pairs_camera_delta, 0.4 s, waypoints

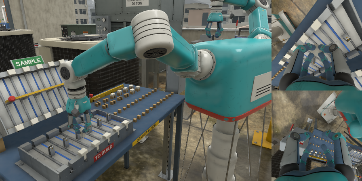R 455 -323 1153, 1 94 34, -82 20 -54, 40, tips 0 -27 123, 26 0 123, 0 26 123, -26 0 123. L -194 137 701, 2 94 35, -56 30 -77, 20, tips 0 15 123, 13 0 122, 0 -19 123, -15 0 122. Base. Camera 488, -1 -94 -34

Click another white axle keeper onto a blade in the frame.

R: position x=+0 y=+0 z=+0 grip=+1 thumb thumb_x=+0 thumb_y=+0 thumb_z=+0 index index_x=+0 index_y=+0 index_z=+0 middle middle_x=+0 middle_y=+0 middle_z=+0 ring ring_x=+0 ring_y=+0 ring_z=+0 | L: position x=-20 y=+37 z=-88 rotation rx=-0.2 ry=+0.1 rz=+0.1 grip=-15 thumb thumb_x=+0 thumb_y=-36 thumb_z=-33 index index_x=-43 index_y=+0 index_z=-50 middle middle_x=+0 middle_y=+48 middle_z=-53 ring ring_x=+43 ring_y=+0 ring_z=-49 | base forward=+0 left=+0 turn_left=+0.0
